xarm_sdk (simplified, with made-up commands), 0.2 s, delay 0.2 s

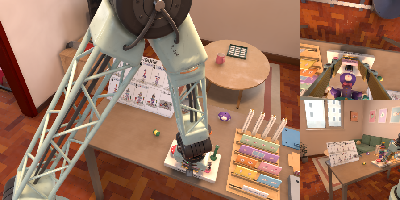R 486 -386 85, 41 0 -91, 0 100 0, 69. Camera -125 -415 956, 70 27 -66, 38 -92 3
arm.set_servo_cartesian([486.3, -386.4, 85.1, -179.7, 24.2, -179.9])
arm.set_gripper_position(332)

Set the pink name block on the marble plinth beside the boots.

arm.set_servo_cartesian([487.6, -387.1, 71.3, -178.0, 24.0, -179.2])
arm.set_gripper_position(305)
